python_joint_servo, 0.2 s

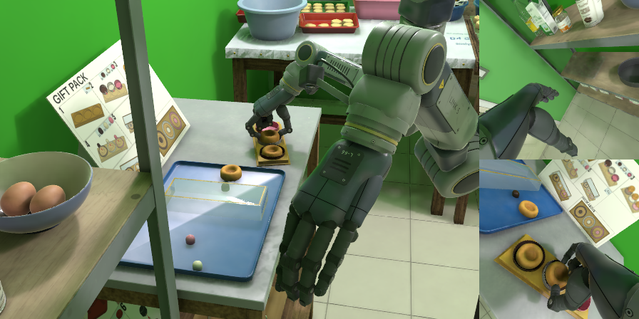R joints 91 9 -13 87 34 -76 -62, 255 -547 19, 0 0 -100, 95 -31 0, 29, tips 16 17 107, 16 77 108, 6 45 63, -10 43 56, -22 42 51. L joints -25 55 31 89 -35 -96 0, 593 207 303, 0 0 -100, -94 -34 0, 96, tips 15 12 123, 21 -106 124, 4 -106 125, -13 -107 122, -28 -104 102. Torso joints 699. Base. Camera 881 632 726, -36 -79 -50, -90 43 -4
right.servo_j([1.582, 0.150, -0.231, 1.516, 0.594, -1.334, -1.075])
right.gripper.move(0.029)
right.move_thumb(0.016, 0.017, 0.107)
right.move_index(0.016, 0.077, 0.108)
right.move_middle(0.006, 0.045, 0.063)
right.move_ring(-0.010, 0.043, 0.056)
right.move_little(-0.022, 0.042, 0.051)
left.servo_j([-0.435, 0.957, 0.541, 1.548, -0.616, -1.683, -0.007])
left.gripper.move(0.096)
left.move_thumb(0.015, 0.012, 0.123)
left.move_index(0.021, -0.106, 0.124)
left.move_middle(0.004, -0.106, 0.125)
left.move_ring(-0.013, -0.107, 0.122)
left.move_little(-0.028, -0.104, 0.102)
torso.move(0.699)
base.move(0.000, 0.000, 0.000)

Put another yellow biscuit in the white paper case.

right.servo_j([1.582, 0.148, -0.230, 1.523, 0.593, -1.337, -1.072])
right.gripper.move(0.032)
right.move_thumb(0.016, 0.014, 0.108)
right.move_index(0.016, 0.079, 0.109)
right.move_middle(0.006, 0.044, 0.062)
right.move_little(-0.021, 0.042, 0.051)
